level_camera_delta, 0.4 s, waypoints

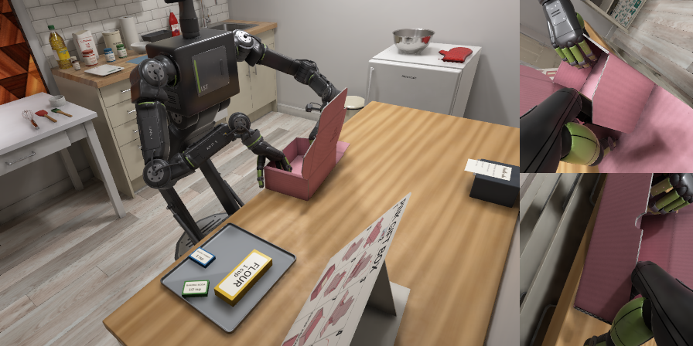R -2 646 922, 5 83 -56, 88 23 43, 54, tips 15 3 126, 22 68 126, 4 77 127, -13 80 123, -28 74 110. L 179 658 1087, 14 94 -30, 68 13 72, 0, tips 14 -42 123, 24 -54 126, 4 -53 124, -13 -52 123, -28 -53 110. Base. Camera 1519, -4 55 83, 100 7 0

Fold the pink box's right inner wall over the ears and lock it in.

R500504487515473492483t499501500i499492498m500495500r500493499l500497500 L501519504503499502500t506470485i495519491m500508496r502508496l501503499 B500500500
